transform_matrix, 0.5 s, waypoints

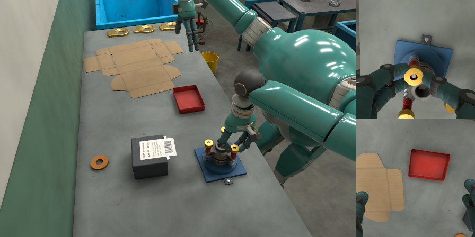R 400 -259 271, 0 0 -100, 0 100 0, 126, tips 0 -75 146, 12 74 147, -12 74 147. L 432 169 120, 1 0 -100, 100 -5 1, 15, tips 0 16 144, 12 -17 146, -12 -15 146. Base. Camera 771 549 715, -27 -66 -70, -92 40 -1
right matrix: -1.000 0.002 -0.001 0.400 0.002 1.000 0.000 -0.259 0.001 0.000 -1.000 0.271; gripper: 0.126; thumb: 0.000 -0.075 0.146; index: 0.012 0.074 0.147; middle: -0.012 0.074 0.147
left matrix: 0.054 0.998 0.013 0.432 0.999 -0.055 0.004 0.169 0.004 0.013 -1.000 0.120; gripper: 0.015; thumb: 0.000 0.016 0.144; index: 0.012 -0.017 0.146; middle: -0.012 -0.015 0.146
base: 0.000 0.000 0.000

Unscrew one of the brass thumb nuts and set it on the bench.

right matrix: -1.000 0.001 0.000 0.400 0.001 1.000 0.000 -0.259 0.000 0.000 -1.000 0.272
left matrix: -0.879 0.477 0.007 0.430 0.477 0.879 0.005 0.171 -0.004 0.008 -1.000 0.121; gripper: 0.000; thumb: 0.000 -0.001 0.136; index: 0.012 -0.002 0.140; middle: -0.012 -0.002 0.141
